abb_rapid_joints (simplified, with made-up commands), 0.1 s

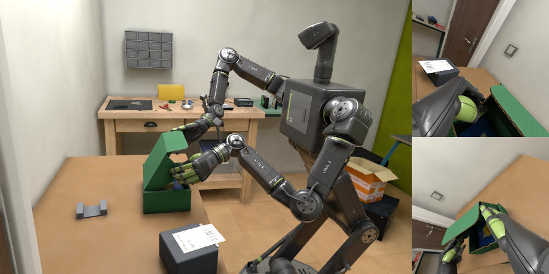R joints 120 28 -148 116 149 32 68, 517 -13 190, 15 97 -21, 90 -22 -37, 29, tips 56 104 74, 27 144 97, 5 152 103, -18 145 97, -40 123 85. L joints 32 21 -43 111 -25 -86 134, 587 145 146, 86 -30 -42, -33 -94 1, 1, tips 15 -38 124, 21 -55 127, 4 -52 125, -12 -58 121, -28 -49 110. Torso joints 445. Base. Camera 680 984 547, -21 -93 -32, -98 20 5
T_ROB_R: MoveAbsJ [120.3,27.9,-148.1,116.0,149.1,31.9,68.0], v10, fine, tool0;
T_ROB_R: g_MoveTo 28.9;
T_ROB_R: Set_thumb [55.9,104.1,74.1];
T_ROB_R: Set_index [27.0,143.9,96.7];
T_ROB_R: Set_middle [4.8,152.2,103.3];
T_ROB_R: Set_ring [-18.1,144.8,97.3];
T_ROB_R: Set_little [-40.0,122.8,85.2];
T_ROB_L: MoveAbsJ [32.1,20.6,-43.3,111.2,-24.9,-86.2,134.4], v10, fine, tool0;
T_ROB_L: g_MoveTo 1.0;
T_ROB_L: Set_thumb [15.3,-37.7,123.9];
T_ROB_L: Set_index [20.5,-55.0,126.8];
T_ROB_L: Set_middle [4.0,-52.5,124.9];
T_ROB_L: Set_ring [-12.0,-57.6,121.0];
T_ROB_L: Set_little [-27.7,-48.6,109.5];
Set_torso [444.7];
Set_base [0.0,0.0,0.0];

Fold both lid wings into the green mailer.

T_ROB_R: MoveAbsJ [119.3,28.4,-147.7,115.7,147.8,31.4,68.2], v50, fine, tool0;
T_ROB_R: g_MoveTo 28.1;
T_ROB_R: Set_thumb [56.2,103.7,74.2];
T_ROB_R: Set_index [27.6,142.4,98.2];
T_ROB_R: Set_middle [3.8,151.7,102.9];
T_ROB_R: Set_ring [-18.1,144.7,97.4];
T_ROB_R: Set_little [-40.1,122.8,85.1];
T_ROB_L: MoveAbsJ [31.6,20.7,-43.6,110.8,-24.5,-85.5,134.2], v80, fine, tool0;
T_ROB_L: g_MoveTo 0.0;
T_ROB_L: Set_thumb [14.8,-46.6,121.0];
T_ROB_L: Set_index [19.8,-42.0,122.0];
T_ROB_L: Set_middle [4.1,-51.8,124.6];
T_ROB_L: Set_ring [-12.0,-57.4,120.9];
T_ROB_L: Set_little [-27.8,-48.6,109.5];
Set_base [0.1,-0.1,0.0];
